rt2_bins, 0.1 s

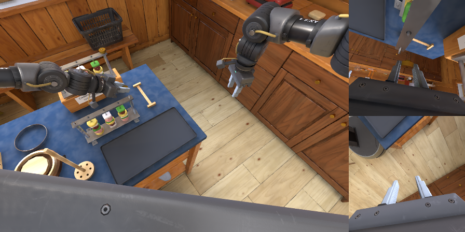R 613 -183 221, 0 0 -100, 96 29 0, 45. L 593 296 190, 56 -44 -70, 62 79 0, 31. Base. Head 7 58. Camera 119 9 756, 53 6 -85, 12 -99 0

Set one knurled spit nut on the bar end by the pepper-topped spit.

0 128 128 128 128 128 128 151 124 125 128 128 128 128 217 128 128 128 128 128
